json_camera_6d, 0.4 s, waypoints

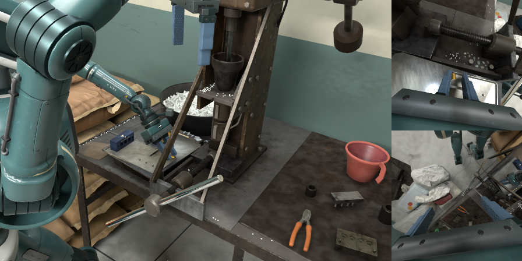R -10 -151 677, -6 87 49, -41 -47 78, 110. L -89 85 1321, 50 86 10, -52 39 -76, 24. Base. Camera 800, 6 -87 -49
{"right": {"position": [-0.010, -0.151, 0.677], "rotation": [-0.912, 0.155, -0.380, -0.407, -0.473, 0.782], "gripper": 0.110}, "left": {"position": [-0.089, 0.085, 1.321], "rotation": [0.689, -0.328, -0.646, -0.524, 0.391, -0.757], "gripper": 0.024}, "base": [0.000, 0.000, 0.000]}

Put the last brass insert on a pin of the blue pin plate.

{"right": {"position": [-0.011, -0.151, 0.677], "rotation": [-0.912, 0.155, -0.380, -0.407, -0.473, 0.782], "gripper": 0.110}, "left": {"position": [-0.098, 0.093, 1.310], "rotation": [0.689, -0.329, -0.646, -0.523, 0.391, -0.757], "gripper": 0.024}, "base": [0.000, 0.000, 0.000]}
